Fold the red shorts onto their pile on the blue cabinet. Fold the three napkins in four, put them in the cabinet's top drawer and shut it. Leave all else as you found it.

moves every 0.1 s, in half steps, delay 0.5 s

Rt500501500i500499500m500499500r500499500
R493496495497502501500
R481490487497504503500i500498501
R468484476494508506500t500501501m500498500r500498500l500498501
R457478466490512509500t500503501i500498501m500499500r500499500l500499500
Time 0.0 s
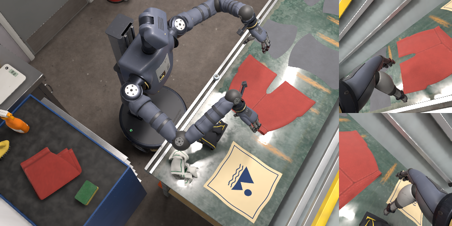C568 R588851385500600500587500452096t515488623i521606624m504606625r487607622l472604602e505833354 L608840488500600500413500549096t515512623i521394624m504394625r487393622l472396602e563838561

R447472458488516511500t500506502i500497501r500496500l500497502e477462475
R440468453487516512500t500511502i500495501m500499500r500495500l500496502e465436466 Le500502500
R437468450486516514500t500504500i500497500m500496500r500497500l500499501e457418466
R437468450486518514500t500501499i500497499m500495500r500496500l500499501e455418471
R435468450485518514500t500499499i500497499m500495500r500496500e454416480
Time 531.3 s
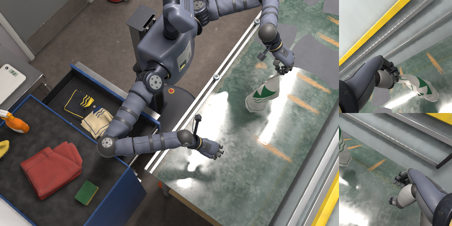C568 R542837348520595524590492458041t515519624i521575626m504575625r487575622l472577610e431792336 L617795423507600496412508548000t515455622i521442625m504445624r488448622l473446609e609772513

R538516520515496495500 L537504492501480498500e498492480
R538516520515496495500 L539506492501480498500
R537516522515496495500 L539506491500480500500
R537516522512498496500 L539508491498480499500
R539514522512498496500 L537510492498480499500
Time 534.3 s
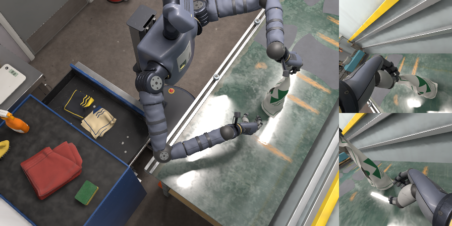C568 R598858393530556577593500464038t515520624i521573626m504573625r487573622l472576610e485838341 L635808429509600501402509484000t515455622i521442625m504446623r488448622l473446609e609769506

hold
hold
hold
hold
hold
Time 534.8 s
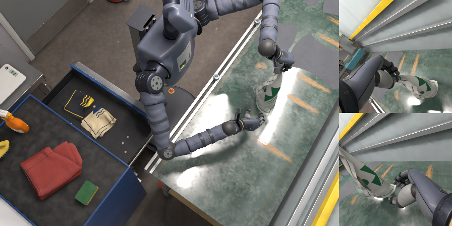C568 R603859399533553578592500461038t515520624i521573626m504573625r487573622l472576610e488842344 L627811435509600501402509484000t515455622i521442625m504446623r488448622l473446609e608766510

hold
hold
hold
hold
hold
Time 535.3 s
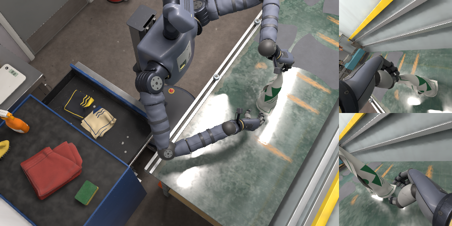C568 R603859399533553578592500461038t515520624i521573626m504573625r487573622l472576610e489842344 L627811434509600501402509484000t515455622i521442625m504446623r488448622l473446609e608766510

hold
hold
hold
hold
hold
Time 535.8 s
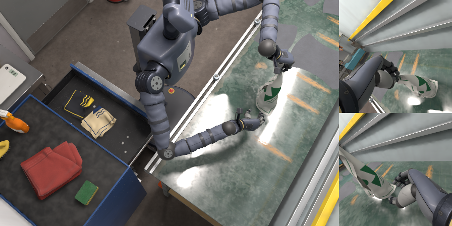C568 R603859399533553578592500461038t515520624i521573626m504573625r487573622l472576610e489842344 L627811434509600501402509484000t515455622i521442625m504446623r488448622l473446609e608766510

hold
hold
hold
hold
hold
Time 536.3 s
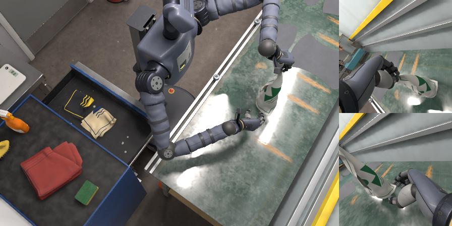C568 R603859399533553578592500461038t515520624i521573626m504573625r487573622l472576610e489842344 L627811434509600501402509484000t515455622i521442625m504446623r488448622l473446609e608766510

hold
hold
hold
hold
hold
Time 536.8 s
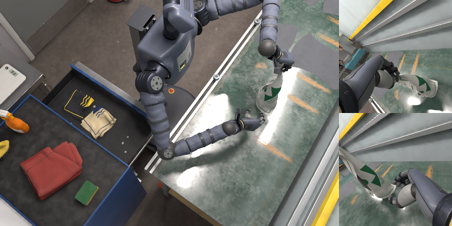C568 R603859399533553578592500461038t515520624i521573626m504573625r487573622l472576610e489842344 L627811434509600501402509484000t515455622i521442625m504446623r488448622l473446609e608766510

hold
hold
hold
hold
hold
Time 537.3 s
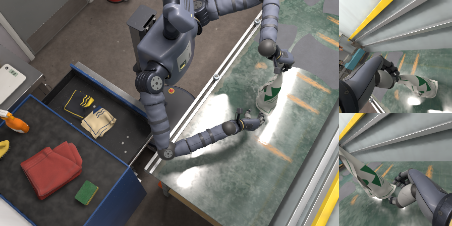C568 R603859399533553578592500461038t515520624i521573626m504573625r487573622l472576610e489842344 L627811434509600501402509484000t515455622i521442625m504446623r488448622l473446609e608766510

hold
hold
hold
hold
hold
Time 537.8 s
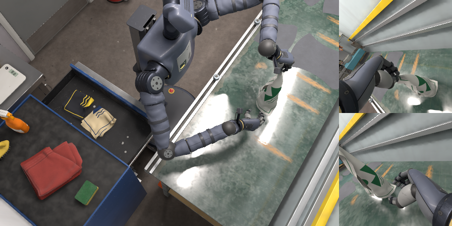C568 R603859399533553578592500461038t515520624i521573626m504573625r487573622l472576610e489842344 L627811434509600501402509484000t515455622i521442625m504446623r488448622l473446609e608766510

hold
hold
hold
hold
hold
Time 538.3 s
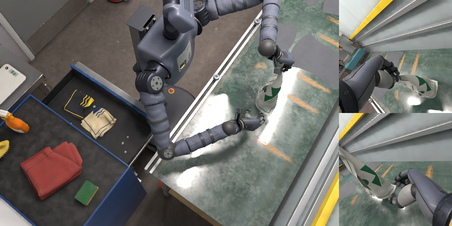C568 R603859399533553578592500461038t515520624i521573626m504573625r487573622l472576610e489842344 L627811434509600501402509484000t515455622i521442625m504446623r488448622l473446609e608766510

hold
hold
hold
hold
hold
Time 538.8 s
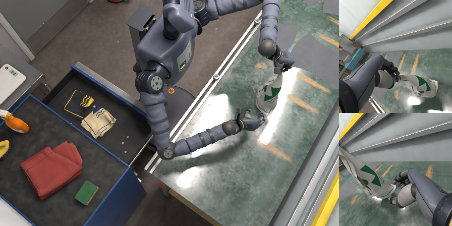C568 R603859399533553578592500461038t515520624i521573626m504573625r487573622l472576610e489842344 L627811434509600501402509484000t515455622i521442625m504446623r488448622l473446609e608766510

hold
hold
hold
hold
hold
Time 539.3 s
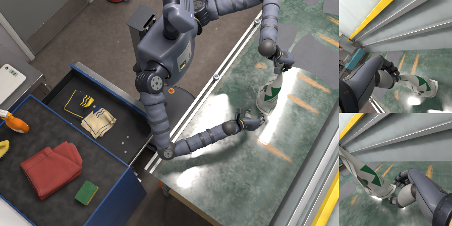C568 R603859399533553578592500461038t515520624i521573626m504573625r487573622l472576610e489842344 L627811434509600501402509484000t515455622i521442625m504446623r488448622l473446609e608766510

R499502510t500499500i500499500l500499500
R497504520500502500500t500504500i500497500m500499500r500499500l500498500
R497508533499506502500t500502500i500499500
R496512541497506501500t501507499i499496499m500498500r500498500
R498514548497506501500t500501500i499500500
R499516551497508501500t500505500i500496500r500498500l501498500
R501518551497510501500t500498500i500501500
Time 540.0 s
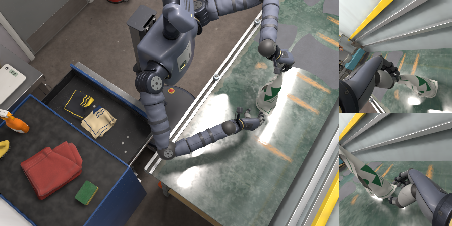C568 R603860400533553578592500461038t515520624i521572626m504573625r487573622l472576610e489842345 L627811434509600501402509484000t515455622i521442625m504446623r488448622l473446609e608766510

R503518552497508501500t500505499i500497499m500498499
R505518551497508501500t500498500i500501500m500498500r500499500
R508520549498510499500t500500501i500500501m500498500r500498500l500498500
R508522549500510500500t500503500i500498500
R508522549499510502500t500500501i500499500m500498500e510528555
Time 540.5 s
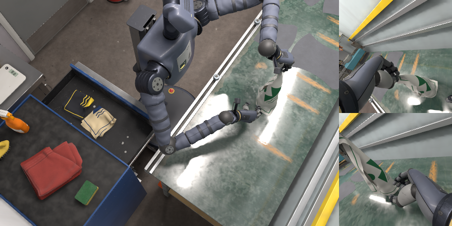C568 R602863412537555574589500455029t515526624i521569625m504571625r487571622l472573610e490851353 L627811434509600501402509484000t515455622i521442625m504446623r488448622l473446609e608766510

R510522544497508501500t500507499i500496499m500498500
R511520540498506499500t500499500i500501500m500501500r500499500
R508516531500506500500m500499500
R505510521i500501500
R503506510500502500500m500499500
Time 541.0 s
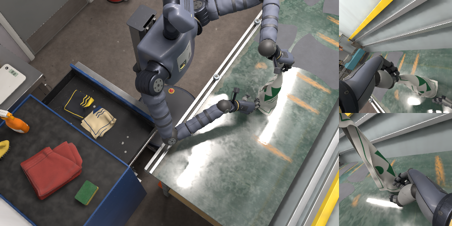C568 R604868424543556571586500448028t515526624i521568626m504569625r487569622l473571610e492862368 L627811434509600501402509484000t515455622i521442625m504446623r488448622l473446609e608766510

hold
hold
R497498503
hold
hold
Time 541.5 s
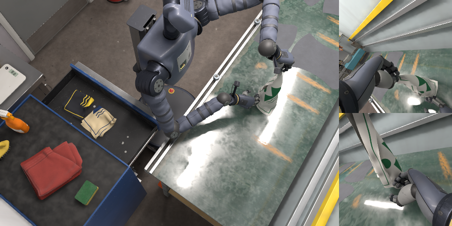C568 R607873433547557568582500443026t515527624i521567625m504567625r487568622l473571610e494866380 L627811434509600501402509484000t515455622i521442625m504446623r488448622l473446609e608766510

hold
hold
hold
R499498502
R503500497
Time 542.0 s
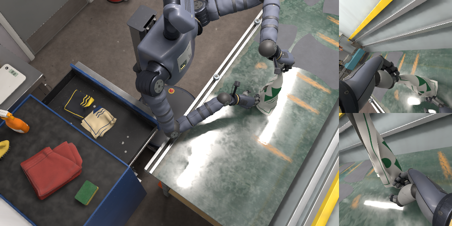C568 R607873433547557567582500443026t515527624i521567625m504567625r487568622l473571610e494866380 L627811434509600501402509484000t515455622i521442625m504446623r488448622l473446609e608766510

R506500494
R512502489
R517502487 L502500501
R519502488
R518500491
R515500493
R512500496
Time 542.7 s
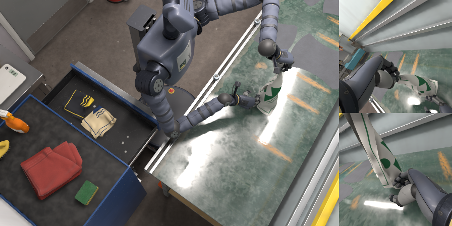C568 R608874432547557567582500443026t515527624i521567625m504567625r487568622l473571610e495866380 L627811435509600501402509484000t515455622i521442625m504446623r488448622l473446609e608767510

R508500494
L498500499
R501500498
hold
hold
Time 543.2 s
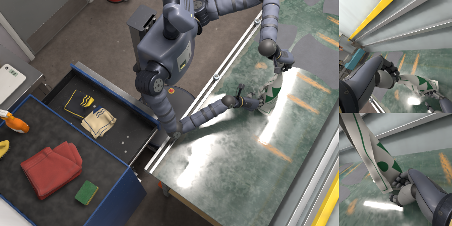C568 R613874430547557567582500443026t515527624i521567625m504567625r487568622l473571610e498864379 L627811435509600501402509484000t515455622i521442625m504446623r488448622l473446609e608767511

hold
hold
hold
hold
hold
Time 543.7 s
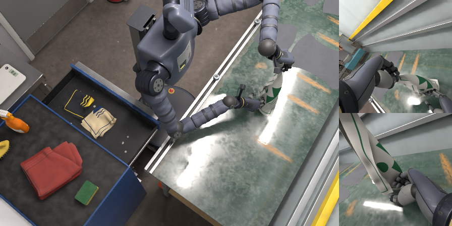C568 R614874429547557567582500443026t515527624i521567625m504567625r487568622l473571610e499864379 L627811435509600501402509484000t515455622i521442625m504446623r488448622l473446609e608767510

hold
hold
hold
hold
hold
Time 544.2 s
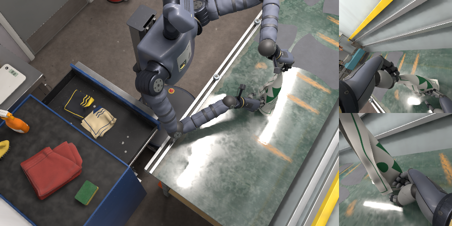C568 R614874429547557567582500443026t515527624i521567625m504567625r487568622l473571610e499864379 L627811435509600501402509484000t515455622i521442625m504446623r488448622l473446609e608767510

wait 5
R503502503
R506502506500498500500
R507504509500496500500
R509506510500494500500i500501500r500498500l500497500
R512506515500492500500t500504499i500499500m500499500r500495500l500494500
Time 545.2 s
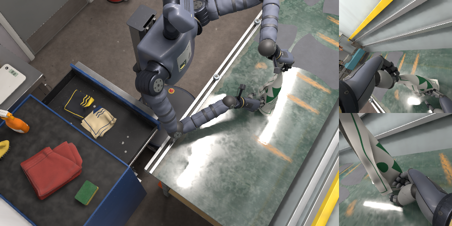C568 R614874429547557567582500443026t515527624i521567625m504567625r487568622l473571610e499864379 L627811435509600501402509484000t515455622i521442625m504446623r488448622l473446609e608767510

R513504517503492499500t500501500r500499500l500499500
R510504519503492499500t500505499i500498500r500497500l500497500
R507504515500494500500t501511497i500494499m500497499
R507502511500496500500t500498500i500501500m500501500r500501500l500501500e512492496
R506502508500496500500t500495502i500502501m500501501r500503500l500503499
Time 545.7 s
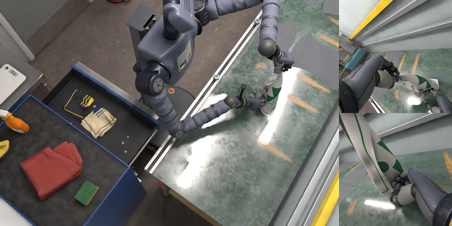C568 R616875431544557569584500446026t515527624i521567625m504567625r487567622l473569610e501863379 L627811435509600501402509484000t515455622i521442625m504446623r488448622l473446609e608767510

Rt499492502
Rl500502500
hold
Rt500504499i500497499m500498499r500494500l500494500
Rt501509499i500494499m500497499l500493500
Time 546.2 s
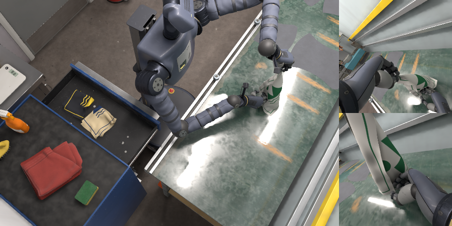C568 R618876436540556572587500451017t516533623i521564625m504566625r487564622l473567610e505861379 L627811435509600501402509484000t515455622i521442625m504446623r488448622l473446609e608767510

Rt500501500i500498499m500499499
Rt500505499i500497499m500498499r500497500l500497500
Rt499498501i500500501m500498501r500502500l500502500
Rt500504499i500498500m500499500r500499500l500499500
Rt501511497i500494499m500498500
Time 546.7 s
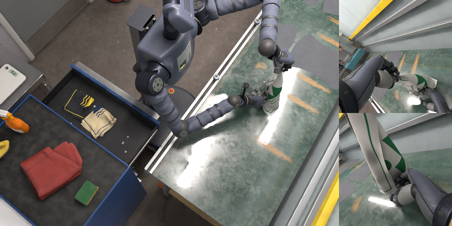C568 R619876436540556572588500452022t515529624i521566625m504566625r487564622l472566609e506861378 L627811435509600501402509484000t515455622i521442625m504446623r488448622l473446609e608767510

Rt500499501i501500500m500499500r500502500l500502500
Rt500497501i500501500m500500501r500498500l500498500
Rt500501500i500499500m500498500r500497500l500497500
Rt500501500i499500500m500499500
Rt501509498i500496499m500497499
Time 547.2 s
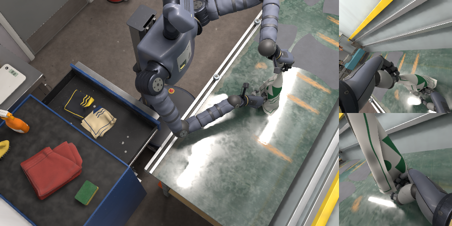C568 R619876436540556572588500452016t515532624i521562625m504564625r487562622l472564609e506861378 L627811435509600501402509484000t515455622i521442625m504446623r488448622l473446609e608767510

Rt499496501i500502501m500500501
Rt500503500i500498500m500498500r500499500l500499500
Rt499496502i500500501m500498500r500501500l500502500
Rt500503499i500498499m500498499r500498500l500498500
Rt501511496i500494498m500496498r500497500l500497500
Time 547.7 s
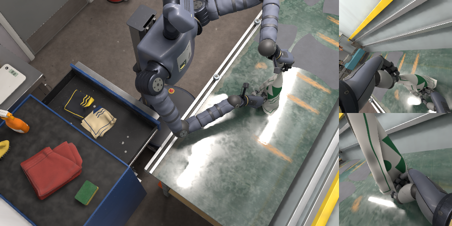C568 R619876436540556572588500452009t516537623i521560625m504562625r487558622l472560609e506861378 L627811435509600501402509484000t515455622i521442625m504446623r488448622l473446609e608767510

Rt500498500i500500501m500499500r500502500l500501500
Rt500496501i500503501m500501500r500499499l501499500
Rt500502500i500499500m500500501
Rt501514495i500493497m500497499r500497500l500497500
Rt502519493i500490496m500495498
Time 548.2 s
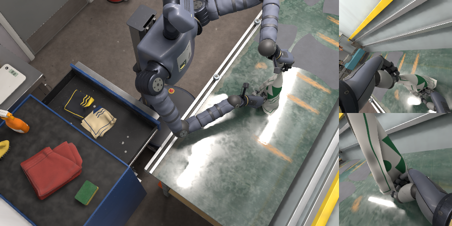C568 R619876436540556572588500452006t515538623i521558625m504559625r487557622l472559609e506861378 L627811435509600501402509484000t515455622i521442625m504446623r488448622l473446609e608767510

Rt500496501i500501500m500501500r500498500
Rt500502499i499497499m500499500l500499500
Rt501509496i499492497m500498499
Rt502514494i499491497m500496499
hold
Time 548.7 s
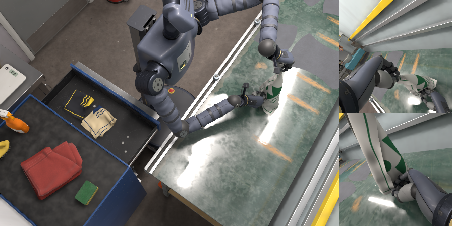C568 R619876436540556572588500452000t516542622i521556624m504558625r487555621l473557609e506861378 L627811435509600501402509484000t515455622i521442625m504446623r488448622l473446609e608767510

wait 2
Rt502513495i500491497r500499500l500499500
hold
Rm500497499
Ri499490497r500499500
Rl500499500
Ri499489496
Rt502513495m501496499r500499500
hold
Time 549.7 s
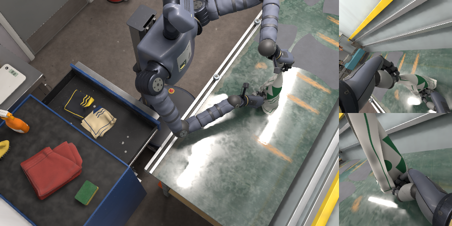C568 R619876436540556572588500452000t515546622i521556625m504555624r487552621l472554609e506861378 L627811435509600501402509484000t515454622i521442625m504446623r488448622l473446609e608767510

R499498496t502513494 L501498498
R500496487497498501500t502514494i500489496m500496498r500499500l500499500 L503498497502504501500
R500492477495498502500 L503498497502508501500
R499488466492496504500 L506498496502510501500
R498484459490494505500i499488496 L506496494502512501500
R498482453487494506500 L508496494502514501500
R496482450487494506500 L508498494502514501500
R496480450489494507500m501496498 L509500493501514503500
R496476452487494506500e508458454 L509500493501514503500
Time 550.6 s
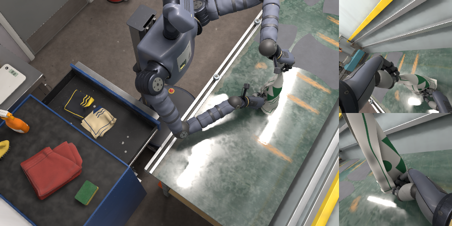C568 R619876433539558572588500452000t515546622i521556625m504554625r487551621l472553609e506859376 L628811434509600502401509487000t515454622i521442625m504446623r488448622l473446609e608767511

R496476452485496505500 L508500494502514501500
R493476453485498507500 L508500494502512501500
R493474455482498509500 L508502494502510501500
R493470455480500510500 L509502493502510501500
R491470454480502510500 L509504493502510501500
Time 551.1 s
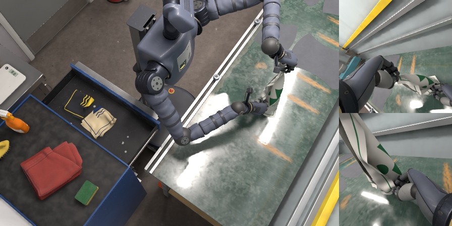C568 R618871420532567567590500457000t515546622i521556626m504554624r487551621l472553609e508851364 L630810433507600503400507500000t515454622i521442625m504446623r488448622l473446609e608767512

R491470454480502510500 L509504493502510501500
R490468456481500510500 L509504493502510501500
R490466456481500510500 L508506494502510501500
R491466459480502508500 L506508494502510501500
R491466461480502508500 L509508493502510501500
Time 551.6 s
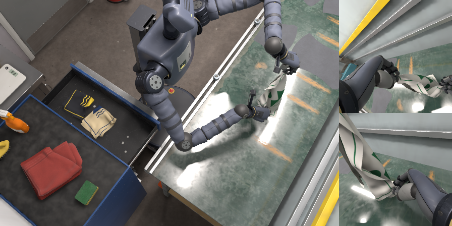C568 R616865407525579556591500459000t516546622i521556626m505554624r487551621l472553609e509841354 L632811431507600504401506511000t515454622i521442625m504446623r488448622l473446609e608768513

R492464463480502510500e513456481 L509508493502510501500
R494464464480500510500 L506506494504510501500
R495464466480500510500 L506506494502510501500
R496462469481502510500 L507508492502510501500
R499460474481502510500 L506508494502508501500
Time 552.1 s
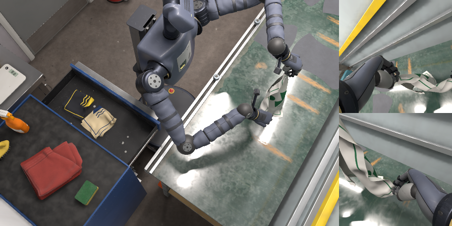C568 R613857396519589542591500458000t516546622i521556626m505554624r487551621l472553609e511832348 L634812429506600505402505520000t515454622i521442625m504446623r488448622l473446609e608769513

R498462476480502510500 L506508494502508501500
R499462474480502510500 L506508494502508501500e499496496
R499460474480502510500 L506510494503508499500
R500458477481502510500 L505510493503510499500
R499456478481502512500 L505510493502510501500
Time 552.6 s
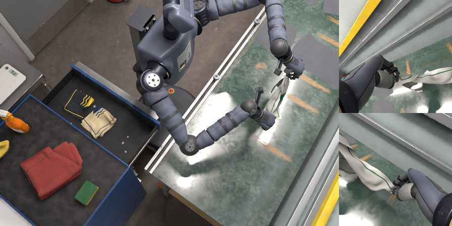C568 R611847384511597522590500456000t516547622i521557626m505554624r487551621l472553609e515821345 L637815427506600507405503530000t515454622i521442625m504446623r488448622l473446609e609771512

R501454479479502512500 L505510493502508501500
R501454479480502510500 L504512495504508501500
R502454482480502510500 L505512493504508501500
R502456484481502510500 L505510493502508501500
R503458486482502509500 L504510495502508501500
